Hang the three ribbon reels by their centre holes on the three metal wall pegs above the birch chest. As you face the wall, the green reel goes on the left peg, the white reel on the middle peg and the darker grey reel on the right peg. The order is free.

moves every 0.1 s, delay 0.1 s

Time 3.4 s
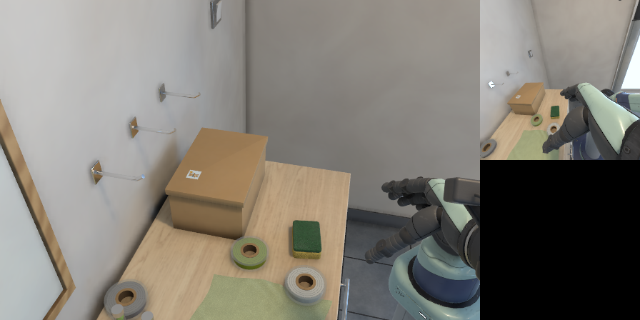C537 R548603355441570539542485590096t515488623i521606624m504606625r487607622l472604602e650611344

hold
R499506504500501499500
R497515509499502497500
R493530518498503494500
R490545526496504491500
R488556532495504489500
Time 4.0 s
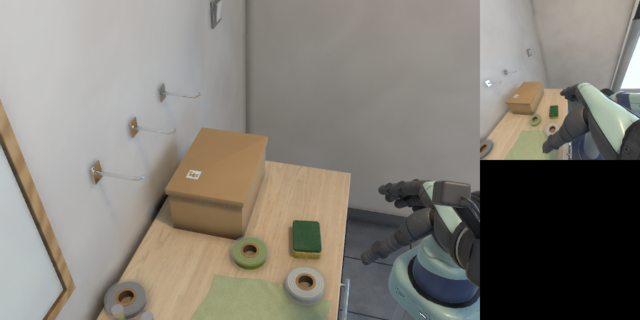C537 R547608358444573540543485589096t515488623i521606624m504606625r487607622l472604602e650611343

R487561536495504488500e495496501
R488562537495503488500
R489563538494502488500
R491563537493500489500
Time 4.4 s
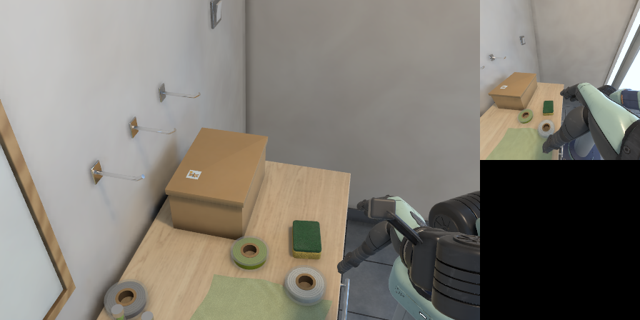C537 R543628370455581538545484588096t515488623i521606624m504606625r487607622l472604602e648610343

R492564537492498491500
R493564536490497493500e495489507
R493565534489495495500e495487509
R494566533490493496500e496487510
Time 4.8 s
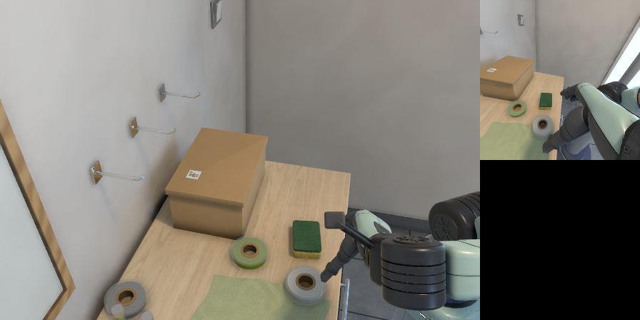C537 R541648381463588529541487590096t515488623i521606624m504606625r487607622l472604602e646608345

R495567532491489497500
R496562529493488497500
R497554525496487498500
R498538517498489498500
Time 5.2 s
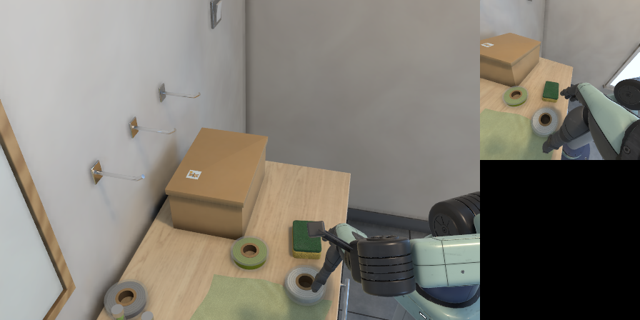C537 R539669390464592516531495595096t515488623i521606624m504606625r487607622l472604602e644604347

R499522510
hold
hold
hold
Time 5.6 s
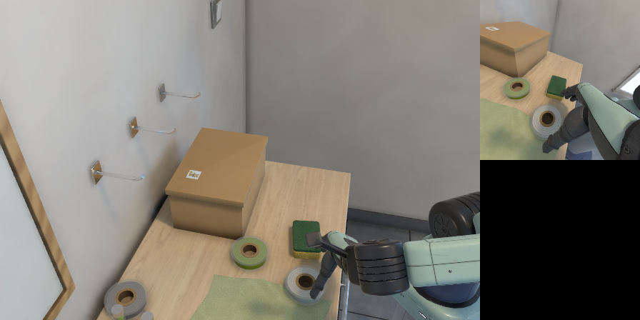C537 R539677394464593513523496597096t515488623i521606624m504606625r487607622l472604602e644604347

R499502500
R496513503
R491525506
R488535508
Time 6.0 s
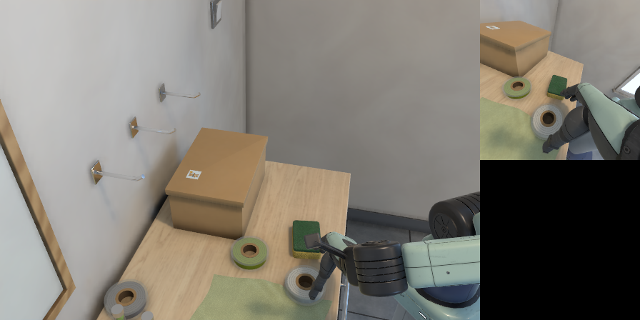C537 R538680394464593513523495597096t515488623i521606624m504606625r487607622l472604602e642605346

R487537507
R489531505e477508488
R492523503
R495513502
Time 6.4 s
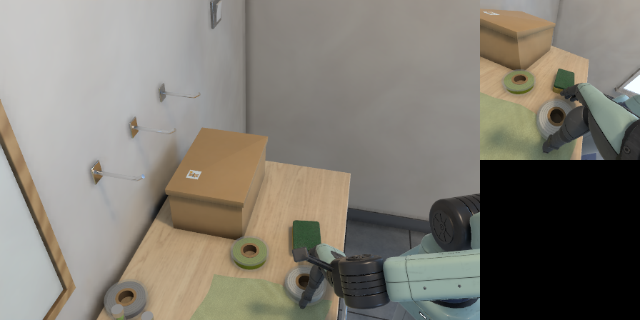C537 R534691396464593513524495597096t515488623i521606624m504606625r487607622l472604602e634608341

hold
hold
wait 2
Rt500505501i500495501m500495500r500495500l500497502
hold
